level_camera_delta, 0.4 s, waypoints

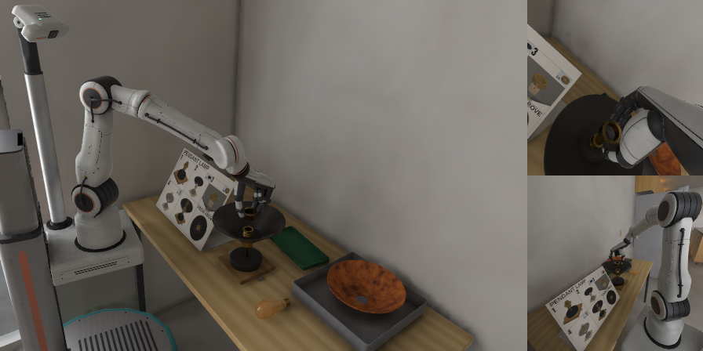R 4 667 1151, 1 100 0, 68 -1 73, 49, tips 22 31 176, 34 101 178, 9 101 178, -14 60 79, -31 59 73. Camera 905, 3 42 91, 100 -8 0

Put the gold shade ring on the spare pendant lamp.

R496536497500497502486t502524495i498487497m500487496r500500500l501500501
